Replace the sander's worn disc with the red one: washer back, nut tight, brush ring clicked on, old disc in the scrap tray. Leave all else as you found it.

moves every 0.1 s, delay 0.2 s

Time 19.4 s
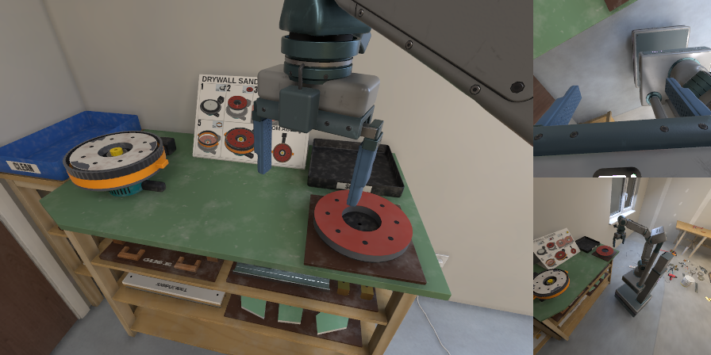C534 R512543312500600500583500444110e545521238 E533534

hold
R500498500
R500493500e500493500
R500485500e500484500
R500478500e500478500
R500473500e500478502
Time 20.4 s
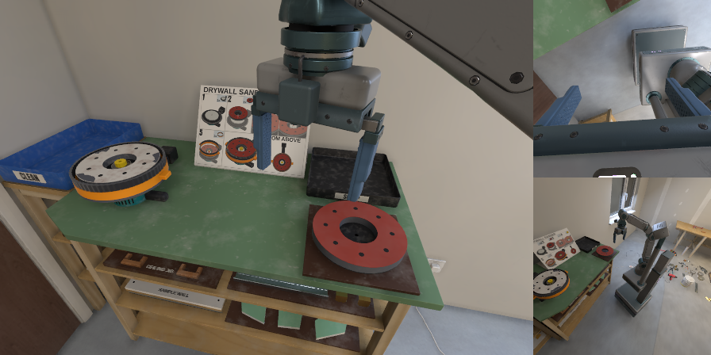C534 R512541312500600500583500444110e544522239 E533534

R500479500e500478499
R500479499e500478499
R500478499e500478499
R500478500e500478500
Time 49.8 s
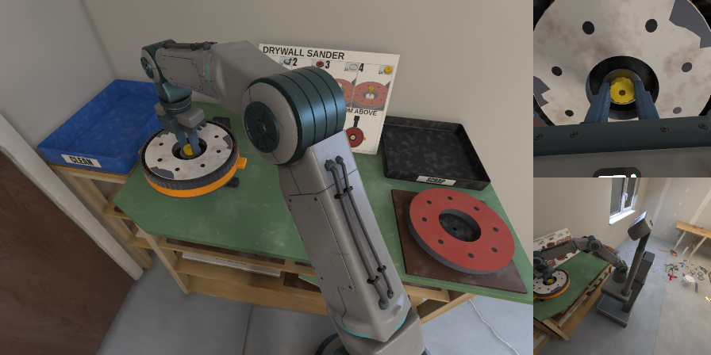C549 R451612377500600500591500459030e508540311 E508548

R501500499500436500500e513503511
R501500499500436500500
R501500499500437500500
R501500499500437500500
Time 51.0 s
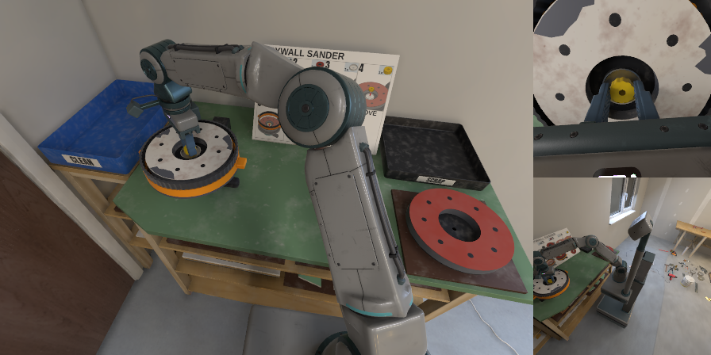C549 R450612377500600500436500577030e519546323 E508548

R501500501500443500500
R501500501500464500500
R500500501500486501500
hold
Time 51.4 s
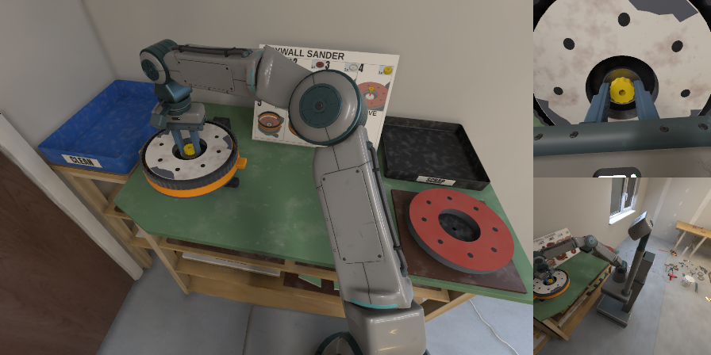C549 R451612377500600500400500500030e523550327 E508548

R500500501500500500500
hold
hold
R500500500500500500500
hold
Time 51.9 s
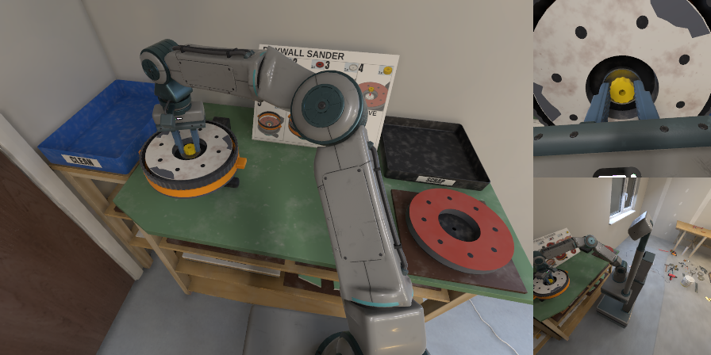C549 R451612377500600500401500487030e524550328 E508548

hold
hold
R500500500500500500510
hold
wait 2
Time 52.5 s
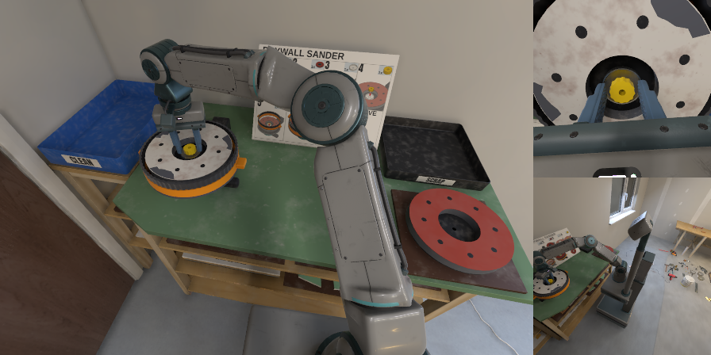C549 R451612377500600500401500486040e524550328 E508548

R500500500500504500500
R500500501500524500500
R500500501500546500500
R501499500500560500500
R501499500500563500500
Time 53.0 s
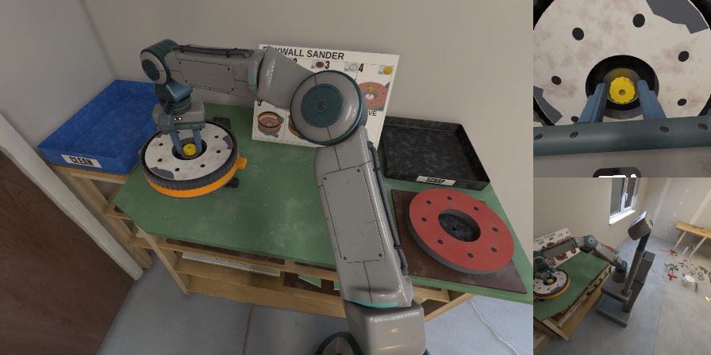C549 R451612377500600500400500499040e523550327 E508548

R500500500500564500500
R500500500500564500500
R500500500499563500500e492495492
R500499500499563500500
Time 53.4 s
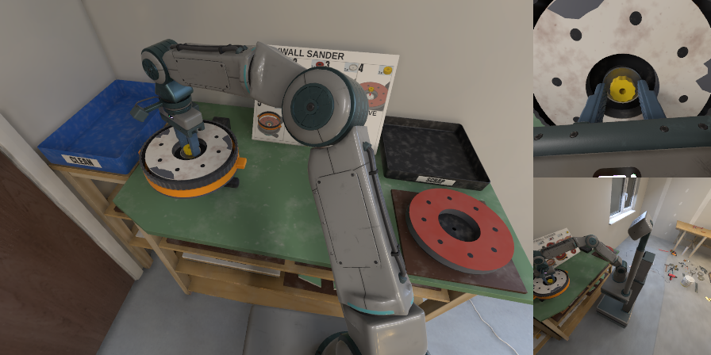C549 R451612377500600500435500576040e520545322 E508548

R500500500499563500500
R500500499500564499500
R501500499500564499500
R500500500500563500500
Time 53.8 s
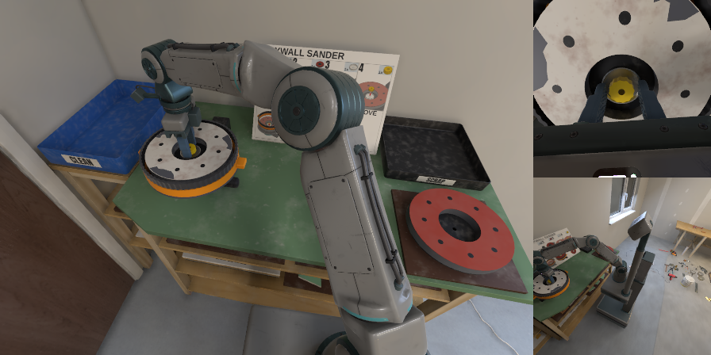C549 R451612377499600500518500598040e516543319 E508548

R500500500500563500500
R500500500500563500500
R500500500500563500500
R501499500500564500500
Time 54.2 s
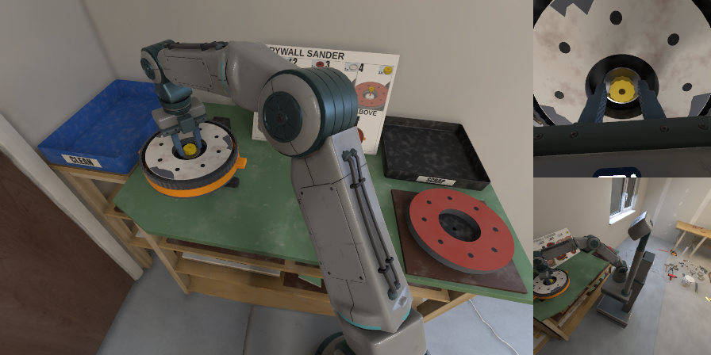C549 R451612377500600500588500547040e512541314 E508548

R501499500499564500500e493498494
R500500500499563500500
R500501500500563500500
R500500499500563500500
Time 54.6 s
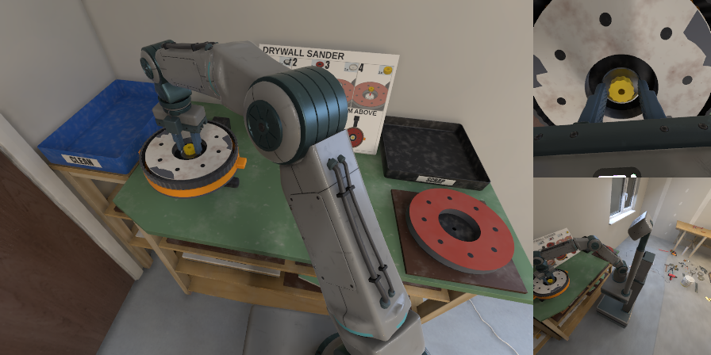C549 R451612377500600500591500460040e508540311 E508548

R500500499500563500500
R501500501500564500500
R500500500500564500500
R500500500500561500480
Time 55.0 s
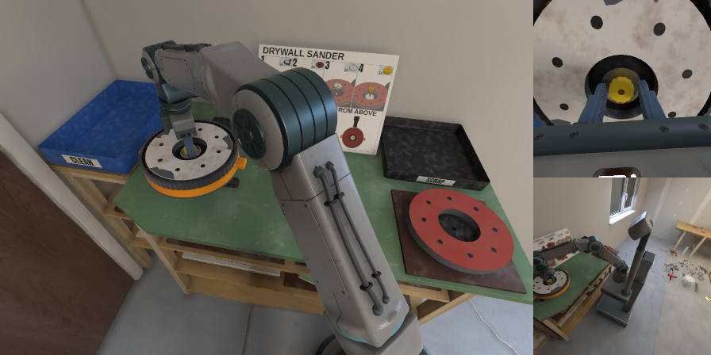C549 R451612377500600500526500403040e504539308 E508548

R500500500500541500500
hold
R500500500500503500500
R500500500500497500500
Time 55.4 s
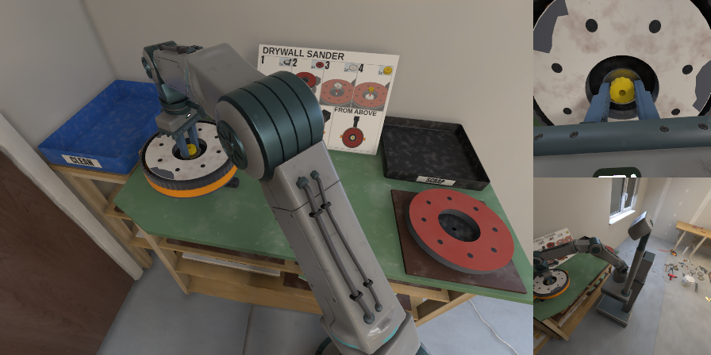C549 R451612377500600500449500414030e500539305 E508548

R500500500500477500500
R500500500500454500500
R500500500501440500500
R500500500501437500500
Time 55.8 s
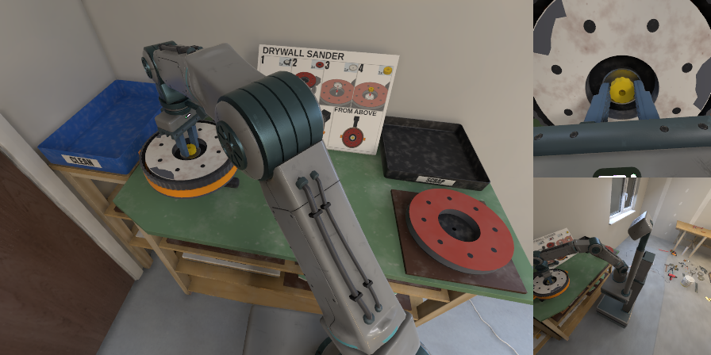C549 R451612377500600500457500410030e500539306 E508548

R500500500501436500500
R500500500500436500500e512502510
R500500499500436500500
R500500499500437500500
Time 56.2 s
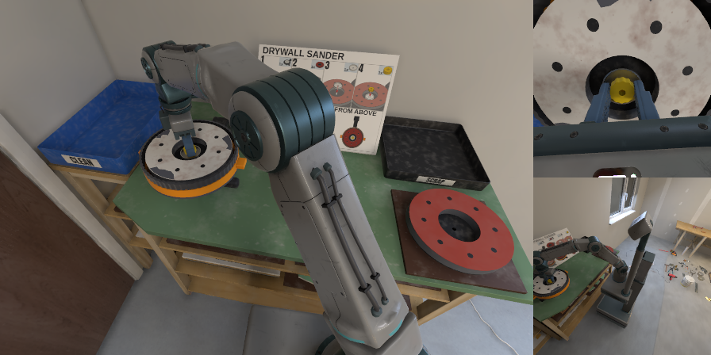C549 R451612377500600500541500409030e504539308 E508548

R500500499500437500500
R500500499500437501500
R500500499500436501500
R500500499500436501500
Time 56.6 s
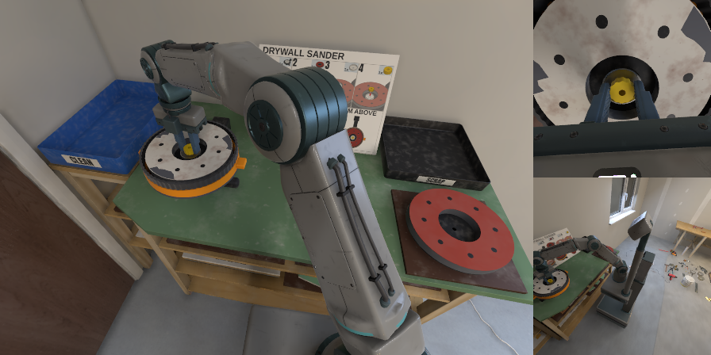C549 R451612377501600500597499475030e508540312 E508548

R501500499500436501500
R501500499500437500500
R501500499500437500500
R501500499500437500500e512506512
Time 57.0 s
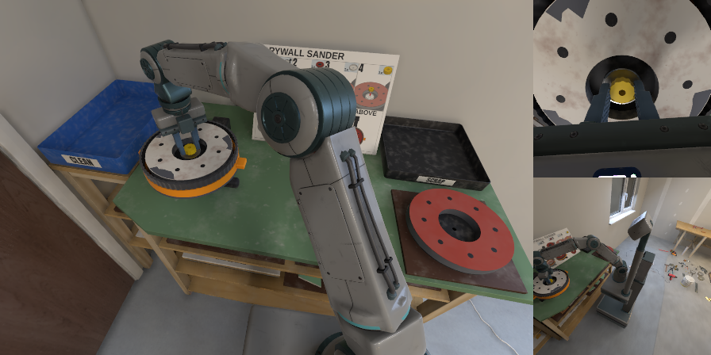C549 R451612377500600500579500561030e513541315 E508548

R501500499500436500500
R501500499500436500500
R501500499500437500500
R501500500500437500500
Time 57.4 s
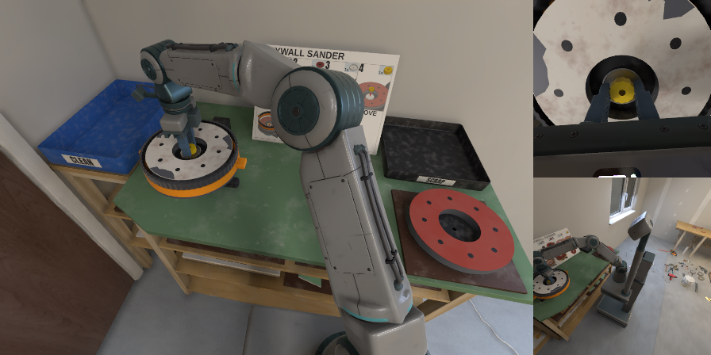C549 R451612377500600500502500600030e517544319 E508548

R501500500500436500500
R501500500500436500500
R501500500500437500500
R500500500501440501500
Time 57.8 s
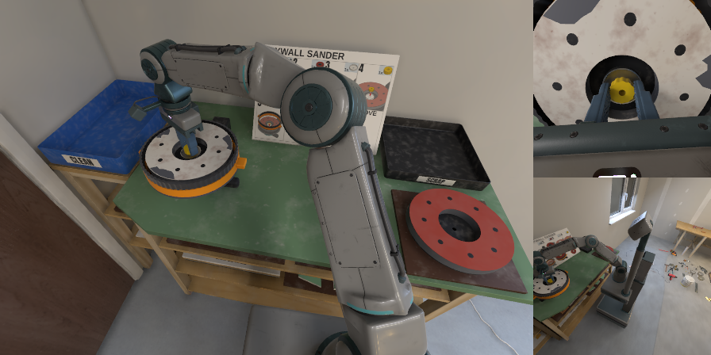C549 R451612377500600500423500564030e520546324 E508548

R500500500500459501500e507508509
R500500500500482500500
hold
hold
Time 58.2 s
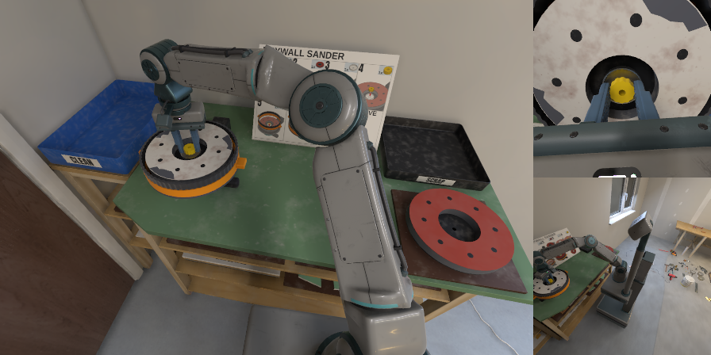C549 R451612377500600500400500491030e523550327 E508548

R500500500500500500510
hold
R500500500500503501500
R500500500500523500500
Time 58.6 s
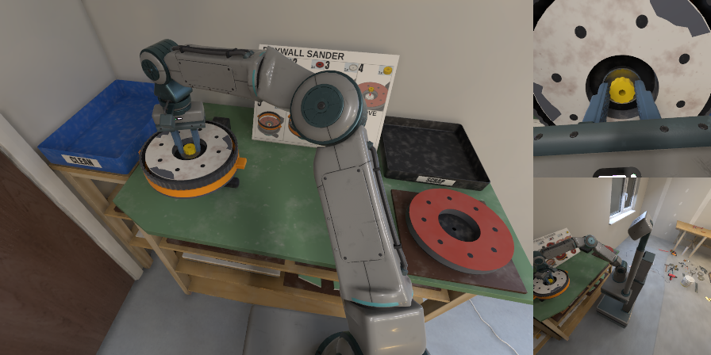C549 R451612377500600500401500487040e523550328 E508548

R501500500500546500500
R500500500500560500500
R500499500500563500500
R500499500500563500500
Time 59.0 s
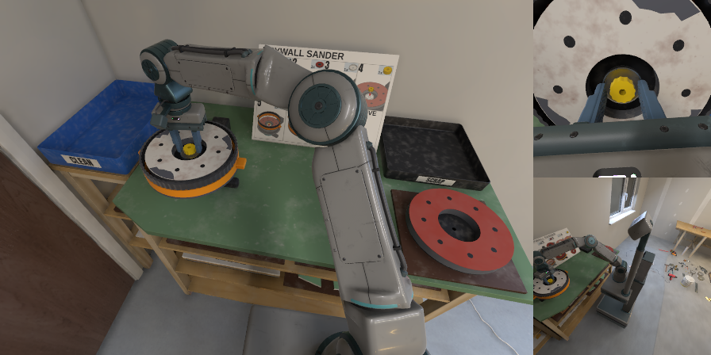C549 R451613377500600500402500518040e522549326 E508548

R500499500500563500500
R501500500499564500500
R500500500499564500500e492496492
R500500500500563500500
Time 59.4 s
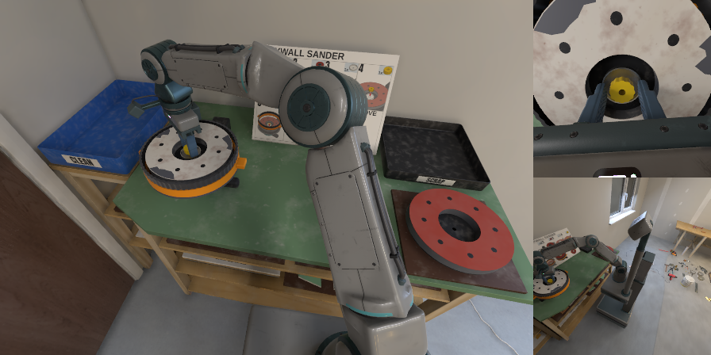C549 R451612377500600500453500588040e519545321 E508548

R500500500500563500500
R500500499500564500500
R500500500499564500500
R501500500499563500500
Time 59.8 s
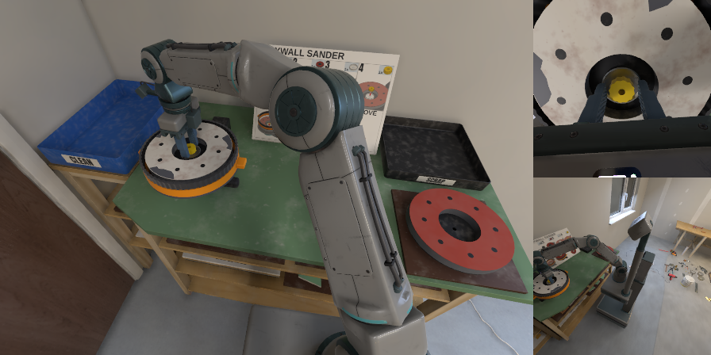C549 R451612377500600501540500592040e515542318 E508548

R501500500499563500500
R500500500500563500500
R500499500500564499500
R500500499500564500500
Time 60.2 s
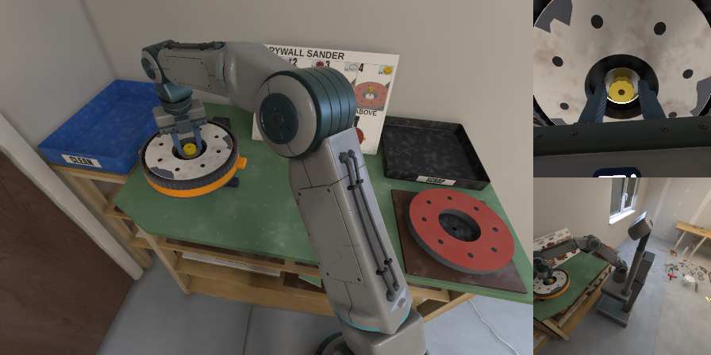C549 R451612377500600500597500526040e511541314 E508548

R500500500500563500500
R500500500500563500500e493499495
R500500500499563500500
R501501500499563500500
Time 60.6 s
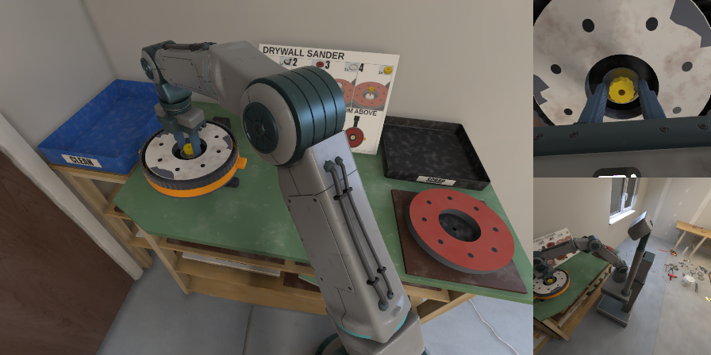C549 R451612377500600500580500440040e506539310 E508548

R501500500500563500500
R500500500500564500500
R500500500500561500480
R500500500500541500500
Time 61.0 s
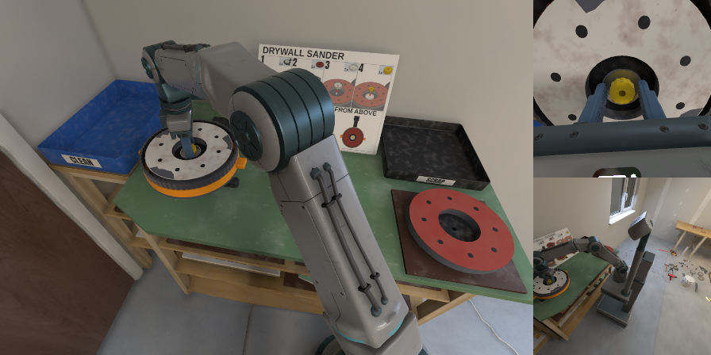C549 R451612377500600500504500400040e503539308 E508548

R500500500500517500500
hold
R500500500500497499500
R500500500500478500500
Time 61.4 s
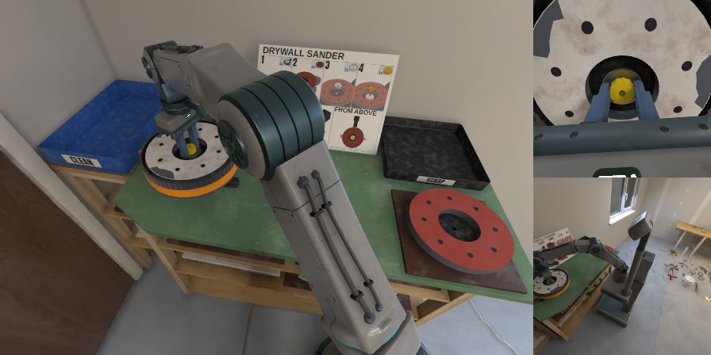C549 R451612377500600500447500415030e500539305 E508548

R500499500500454500500
R500499500501440500500
R500499500501437500500
R500499500500436500500
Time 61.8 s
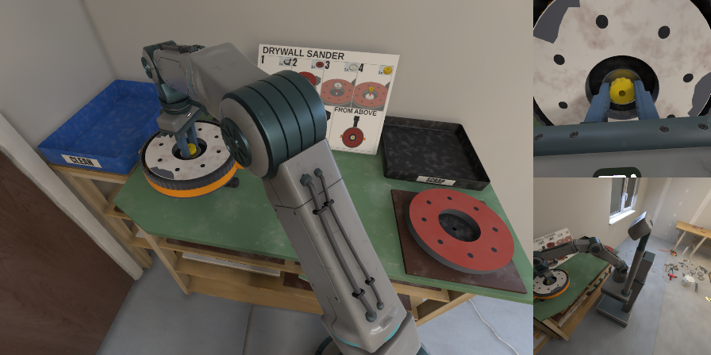C549 R451612377500600500476500403030e502539306 E508548

R500499500500436501500
R500499499500437501500
R500499499500437501500
R500499499500436501500
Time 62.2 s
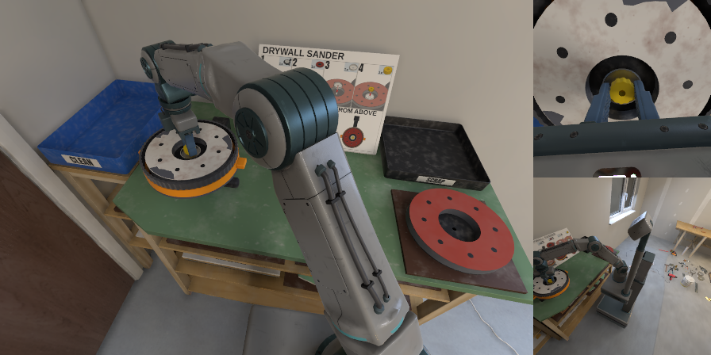C549 R451612377500600500561500421030e505540309 E508548

R500499499500436501500
R500499499500436501500
R501499499500437501500e513503510
R501499499500437501500
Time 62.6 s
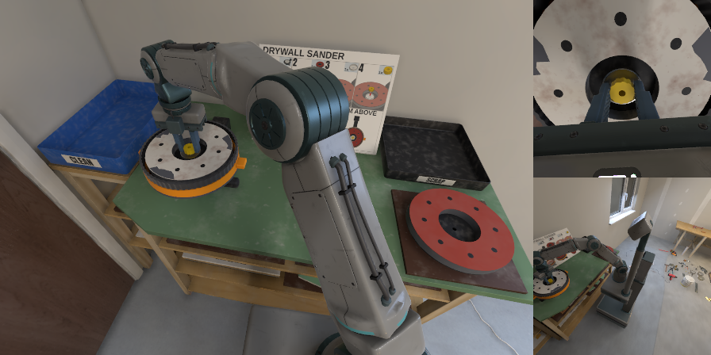C549 R451612377500600500600500498030e509540313 E508548

R501499499500437501500
R501499499500436501500
R501499499500436500500
R501499499500436500500
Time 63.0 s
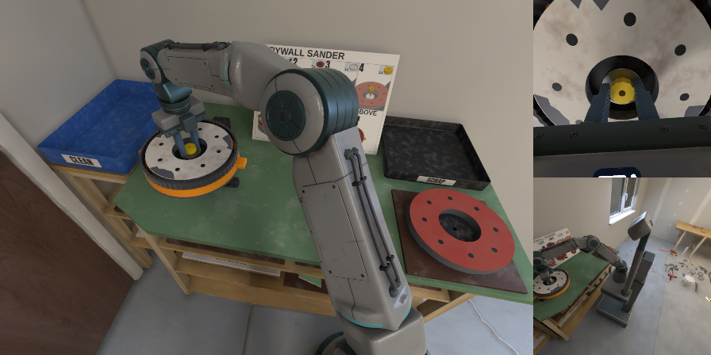C549 R451612377500600500564500577030e514542316 E508548

R501498499500437500500
R501498499500437500500
R501497499500437500500e511508512
R501496500500436500500
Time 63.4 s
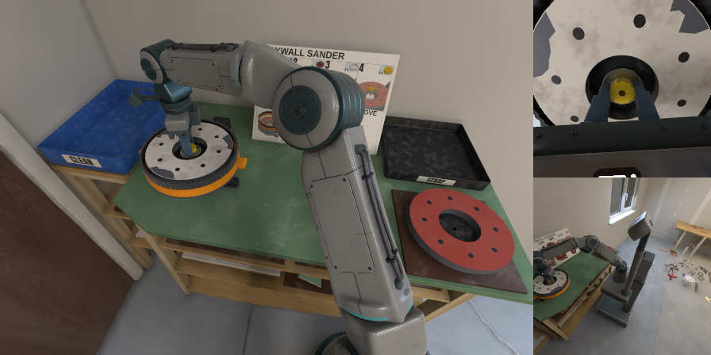C549 R451612377500600500480500598030e517544320 E508548

R501495500500436501500
R500498500500437500500
R500497500500440500500
R500498500500459500500
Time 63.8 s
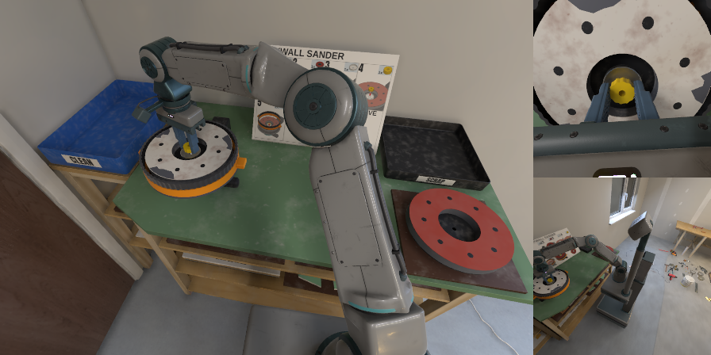C549 R451611377500600500411500545030e521547325 E508548

R500499500500482500500
hold
hold
R500495500
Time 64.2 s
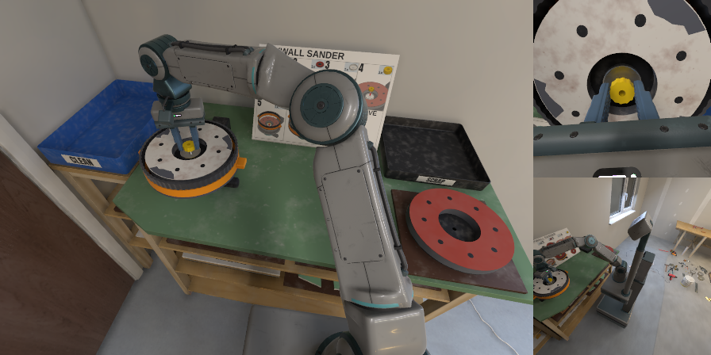C549 R451610377500600500401500488030e523549327 E508548

R501488500500501500500
R506481497500506500500
R513479494500512500500
R525483489500523500500
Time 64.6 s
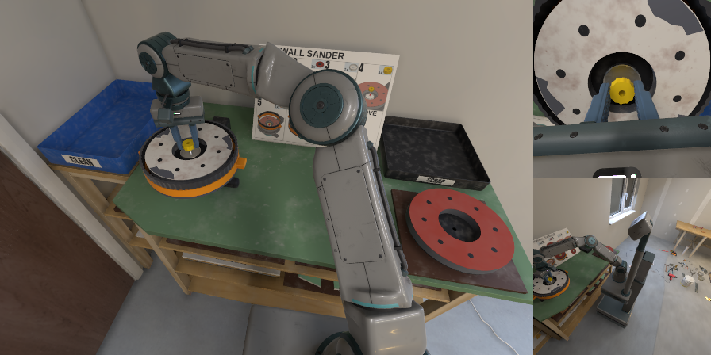C549 R451608377500600500401500488030e523549326 E508548

R536490485500534500500
R544496482500541500500
R547498480500544500500e532468465
R547500479499545500500
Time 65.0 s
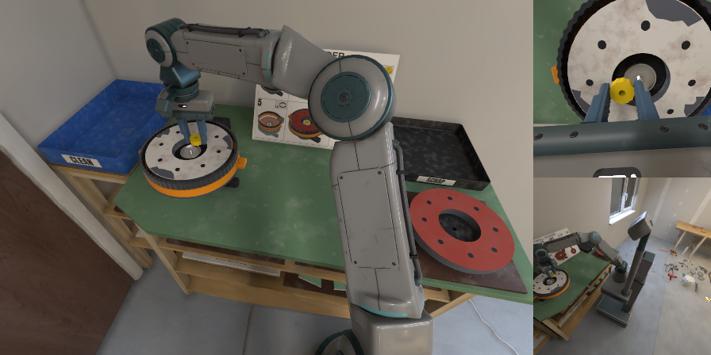C549 R460602373500600500402500518030e530540319 E508548

R547501479499546500500
R545506480499544500500
R542513482500540499500
R537526485499535499500
